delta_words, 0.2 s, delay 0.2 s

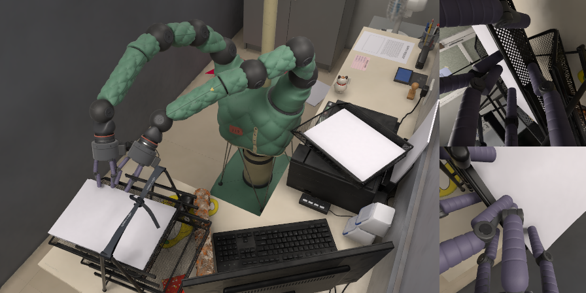R -406 1000 743, -2 85 -52, -31 -50 -81, 51. L -351 987 724, -52 54 -66, 20 83 52, 46. Camera 1948, -3 75 67, 100 4 0

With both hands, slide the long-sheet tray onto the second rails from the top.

R left 34 up 22 away 20 tipnear 1 close 9 L left 1 down 4 away 2 tipaway 0 close 1
